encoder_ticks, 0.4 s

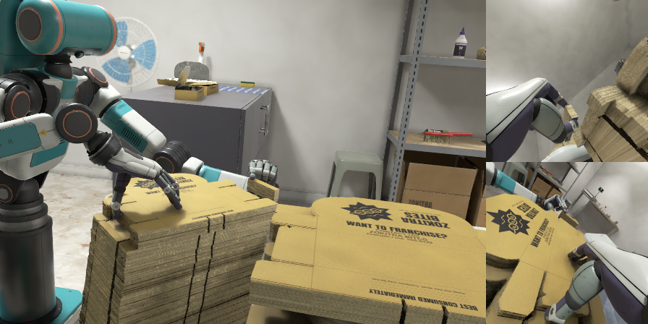R joints 10 77 16 132 78 -60 9, 495 -282 741, 13 6 -99, 84 51 15, 93, tips 15 -13 121, 21 104 119, 4 107 122, -12 106 119, -28 101 98. L joints 67 2 -17 37 138 -87 -103, 680 -44 739, 2 -100 -7, 6 7 -100, 6, tips 16 -28 122, 16 -65 123, 7 -33 70, -8 -29 64, -17 -31 56. Torso joints 123. Camera 793 -1056 1064, -13 96 -26, 99 16 7
2162,2919,2227,3555,2933,1371,2145,93,15,-13,121,21,104,119,4,107,122,-12,106,119,-28,101,98,2808,2067,1849,2470,3613,1062,873,6,16,-28,122,16,-65,123,7,-33,70,-8,-29,64,-17,-31,56,123

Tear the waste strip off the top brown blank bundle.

2186,2959,2163,3542,2944,1378,2164,88,18,-1,123,21,103,119,3,75,124,-13,105,119,-28,101,98,2829,2096,1828,2544,3565,1089,893,0,19,-62,105,22,-27,106,7,-33,69,-9,-29,62,-16,-31,58,122
